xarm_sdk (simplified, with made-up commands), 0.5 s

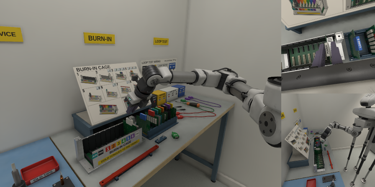R 769 39 1023, 57 -1 -82, -2 -100 0, 15. Base. Camera 272 482 1311, 67 -68 -29, -71 -70 1
arm.set_servo_cartesian([769.1, 39.4, 1022.8, -179.9, -34.5, -1.0])
arm.set_gripper_position(118)
base.move(0.0, 0.0, 0.0)

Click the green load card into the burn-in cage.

arm.set_servo_cartesian([766.8, -82.2, 1025.3, -180.0, -34.5, -1.1])
